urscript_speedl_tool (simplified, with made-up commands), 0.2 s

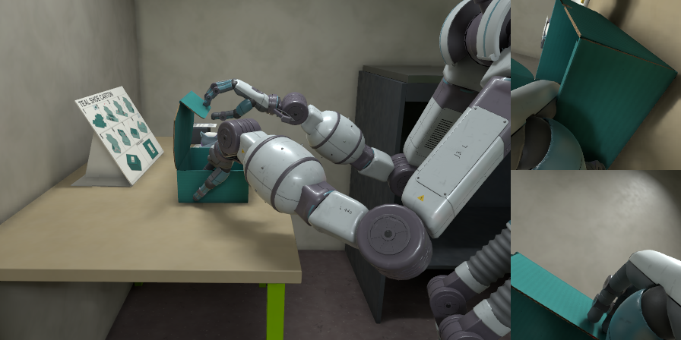R -126 199 1285, -89 46 -1, -46 -89 -2, 24, tips 21 38 152, 30 83 154, 5 81 154. L -153 410 1113, -59 81 -2, 4 1 -100, 3, tips 20 -51 150, 30 -74 153, 5 -75 156. Base. Camera 1217, 0 29 96, 100 -1 0

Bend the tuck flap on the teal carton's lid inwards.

right: speedl(in_tool([0.000, -0.030, 0.030, 0.05, -0.02, 0.01]), a=5)
right: rq_move(168)
right: set_thumb([0.000, -0.030, 0.005])
right: set_index([0.000, 0.005, -0.001])
right: set_middle([0.001, 0.039, -0.002])
left: speedl(in_tool([0.000, 0.000, 0.000, 0.00, 0.00, 0.00]), a=5)
left: rq_move(254)
left: set_thumb([0.000, 0.000, 0.000])
left: set_index([0.000, 0.000, 0.000])
left: set_middle([0.000, 0.000, 0.000])
set_base([0.000, 0.000, 0.00])
